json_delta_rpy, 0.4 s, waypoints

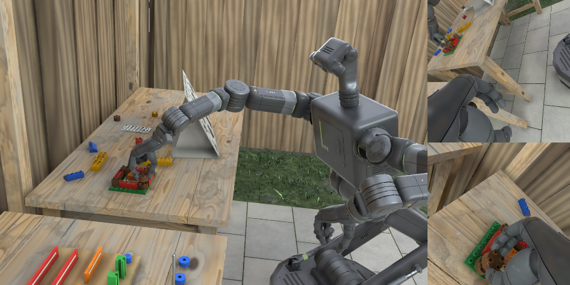R 775 -110 59, -1 0 -100, 96 -26 0, 24, tips 15 26 124, 24 65 125, 5 63 125, -10 43 56, -22 42 51. L 387 438 106, 0 0 -100, -26 96 0, 28, tips 15 -25 124, 24 -68 125, 6 -68 125, -10 -40 66, -21 -39 60. Base. Camera 966 1182 724, -30 -88 -38, -95 29 6

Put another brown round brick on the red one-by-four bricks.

{"right": {"position": {"x": -0.7, "y": -1.1, "z": -2.6}, "rotation": {"roll": -0.1, "pitch": -0.7, "yaw": 2.0}, "grip": 0.09, "thumb": {"thumb_x": 1.6, "thumb_y": 24.0, "thumb_z": -8.0}, "index": {"index_x": -1.8, "index_y": -12.5, "index_z": -3.9}, "middle": {"middle_x": 0.6, "middle_y": -11.8, "middle_z": -5.5}, "ring": {"ring_x": -0.4, "ring_y": -0.5, "ring_z": -0.4}, "little": {"little_x": 0.4, "little_y": 0.0, "little_z": -0.1}}, "left": {"position": {"x": -0.1, "y": 0.1, "z": -0.2}, "thumb": {"thumb_x": 0.2, "thumb_y": 0.0, "thumb_z": 0.0}, "index": {"index_x": 0.0, "index_y": 0.7, "index_z": 0.0}, "middle": {"middle_x": -0.5, "middle_y": 0.3, "middle_z": 0.0}, "ring": {"ring_x": -0.1, "ring_y": -0.1, "ring_z": 0.0}, "little": {"little_x": 0.3, "little_y": 0.1, "little_z": 0.0}}}
